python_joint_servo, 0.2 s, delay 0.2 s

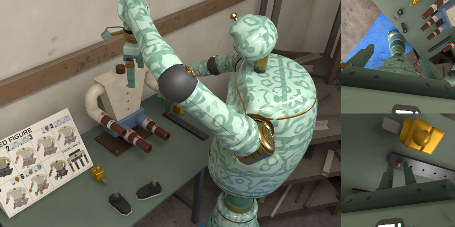R joints 35 51 -53 46 93 -71 -78, 400 -545 42, 0 0 -100, -100 7 0, 25. L joints 138 18 -103 78 -93 128 -166, 403 83 656, 0 0 -100, 0 -100 0, 110. Torso joints 533. Base. Camera 145 1045 1268, 12 -78 -61, -99 -17 2
right.servo_j([0.619, 0.888, -0.931, 0.806, 1.623, -1.245, -1.353])
right.gripper.move(0.025)
left.servo_j([2.409, 0.312, -1.805, 1.355, -1.615, 2.226, -2.905])
left.gripper.move(0.110)
torso.move(0.533)
base.move(0.000, 0.000, 0.000)

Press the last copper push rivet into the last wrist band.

right.servo_j([0.622, 0.850, -0.928, 0.739, 1.611, -1.219, -1.396])
